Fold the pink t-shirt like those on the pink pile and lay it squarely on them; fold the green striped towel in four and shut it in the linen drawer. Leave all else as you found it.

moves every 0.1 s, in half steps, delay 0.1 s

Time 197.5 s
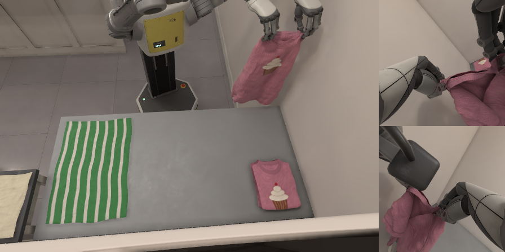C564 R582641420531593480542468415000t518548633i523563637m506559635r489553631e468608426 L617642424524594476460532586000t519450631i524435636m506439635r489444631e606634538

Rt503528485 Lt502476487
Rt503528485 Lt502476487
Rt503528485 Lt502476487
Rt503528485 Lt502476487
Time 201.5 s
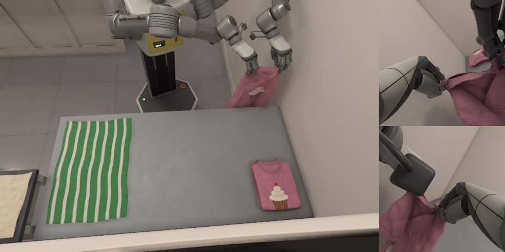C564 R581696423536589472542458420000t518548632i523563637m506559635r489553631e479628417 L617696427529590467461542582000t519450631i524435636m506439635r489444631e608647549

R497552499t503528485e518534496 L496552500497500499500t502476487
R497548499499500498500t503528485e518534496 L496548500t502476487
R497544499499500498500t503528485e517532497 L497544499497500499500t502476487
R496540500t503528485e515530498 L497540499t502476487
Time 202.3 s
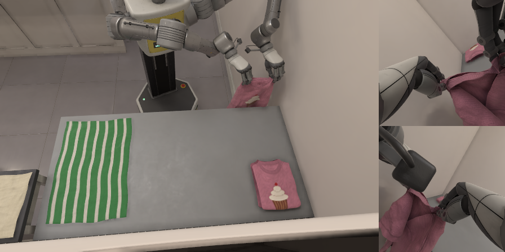C564 R581715422537588469541455421000t518548632i523563637m506559635r489553631e486640415 L617715426530589465462545581000t519450631i524435636m506439635r489444631e610647543

R497514499t503528485 L498514501t502476487
R496508500t503528485 Lt502476487
Rt503528485 Lt502476487
R497496502t503528485 Lt502476487
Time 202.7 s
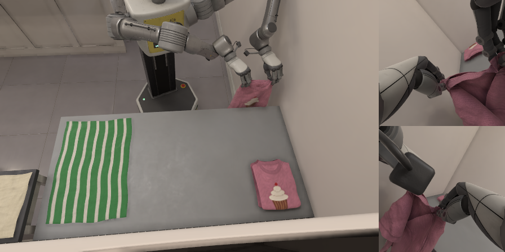C564 R581719422537588470541455421000t518548632i523563637m506559635r489553631e487642415 L617719426530589465462545581000t519450631i524435636m506439636r489444631e611648541

Rt503528485 Lt502476487
Rt503528485 Lt502476487
R498498501t503528485 Lt502476487
R500498500t503528485 L500498500t502476487
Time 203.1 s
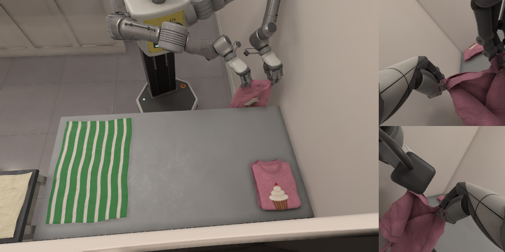C564 R581719422538588470541455421000t518548632i523563637m506559635r489553631e487642415 L616719426530589465462545581000t519450631i524435636m506439636r489444631e611648541

Rt503528485 Lt502476487
Rt503528485 L500496500t502476487
Rt503528485 L498496501t502476487
Rt503528485 Lt502476487
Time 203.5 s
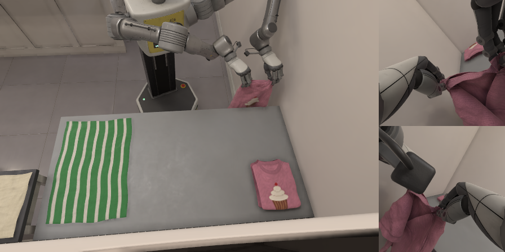C564 R581719422537588470541455421000t518548632i523563637m506559635r489553631e487642415 L617719426530589465462545581000t519450631i524435636m506439636r489444631e611648541

Rt503528485 Lt502476487
Rt503528485 Lt502476487
Rt503528485 Lt502476487
Rt503528485 Lt502476487
Rt503528485 Lt502476487
Rt503528485 Lt502476487
Rt503528485 Lt502476487
Rt503528485 Lt502476487
Rt503528485 Lt502476487
Rt503528485 Lt502476487 B501500500
Rt503528485 Lt502476487 B506498500
Rt503528485 Lt502476487 B516494500
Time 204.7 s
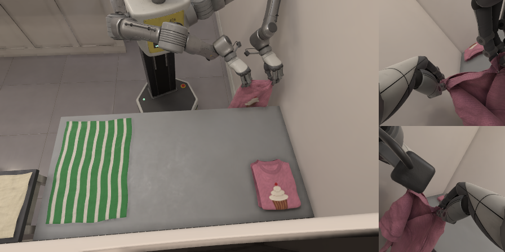C564 R581719422538588470541455421000t518548632i523563637m506559635r489553631e487642415 L617719426530589465462545581000t519450631i524435636m506439636r489444631e611648541

Rt503528485 Lt502476487 B527489500
Rt503528485 Lt502476487 B537485499
R497500495t503528485 Lt502476487 B546482499
Rt503528485 Lt502476487 B552480499
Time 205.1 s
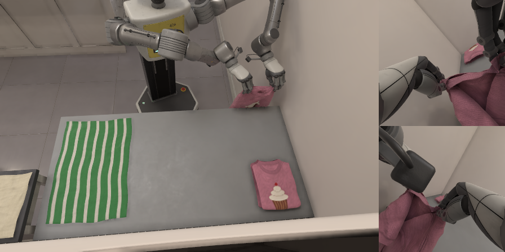C564 R582719409537588469541455421000t518548632i523563637m506559635r489553631e487642404 L617719413530589465462545581000t519450631i524435636m506439636r489444631e612648530

Rt503528485 Lt502476487 B556479499
Rt503528485 Lt502476487 B557478499
Rt503528485 Lt502476487 B557478499
Rt503528485 Lt502476487 B553479499
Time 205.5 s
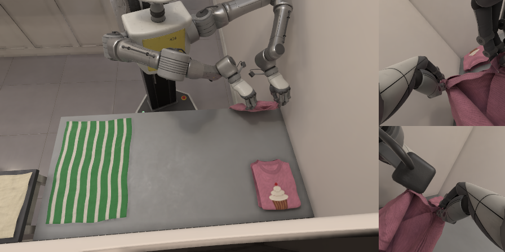C564 R583719384537588469541455421000t518548632i523563637m506559635r489553631e488642381 L619719388530589465462545581000t519450631i524435636m506439636r489444631e613648506

Rt503528485 Lt502476487 B548481498
Rt503528485 Lt502476487 B540484499
Rt503528485 Lt502476487 B531488499
Rt503528485 Lt502476487 B521492500
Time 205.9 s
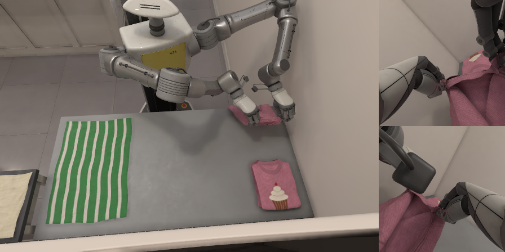C564 R583719363537588470541455420000t518548632i523563637m506559635r489553631e489642360 L619719367530589465462545581000t519450631i524435636m506439636r489444631e613648485

Rt503528485 Lt502476487
Rt503528485 Lt502476487
Rt503528485 Lt502476487
Rt503528485 Lt502476487
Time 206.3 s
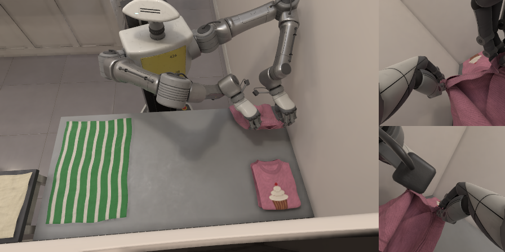C564 R583719360537588469541455421000t518548632i523563637m506559635r489553631e489642354 L619719364530589465462545581000t519450631i524435636m506439636r489444631e614648480

Rt503528485 L498500497499500498500t502476487
Rt503528485 Lt502476487
Rt503528485 L497498499t502476487
Rt503528485 Lt502476487
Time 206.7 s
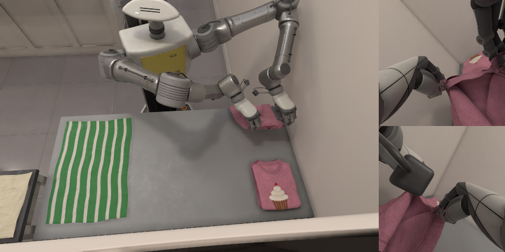C564 R583719360537588469541455420000t518548632i523563637m506559635r489553631e489642354 L619719363530588464463546581000t519450631i524435636m506439636r489444631e614648479

Rt503528485 Lt502476487
Rt503528485 Lt502476487
Rt503528485 Lt502476487
Rt503528485 Lt502476487
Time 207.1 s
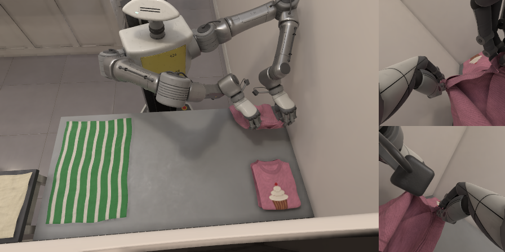C564 R583719360537588469541455421000t518548632i523563637m506559635r489553631e489642354 L619719364530588464463546581000t519450631i524435636m506439636r489444631e614648479

Rt503528485 Lt502476487
R499498494t503528485 L499498494t502476487
R500500484t503528485 L501500486t502476487
R502502476499500498500t503528485 L502502476t502476487
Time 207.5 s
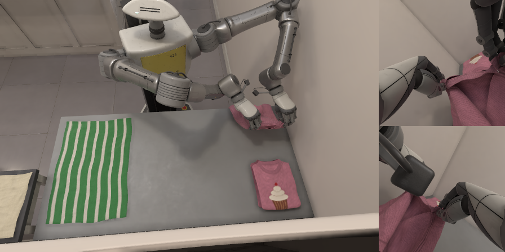C564 R584719359537588469541455421000t518548632i523563637m506559635r489553631e489642354 L619719363530588464463546581000t519450631i524435636m506439636r489444631e614648479

R501502471t503528485 L501502471497500499500t502476487
R502502468497500499500t503528485 L502502468t502476487
R503502466t503528485e497510490 L504500467497498499500t502476487
R503502463496498498500t503528485e497510490 L503500463t502476487
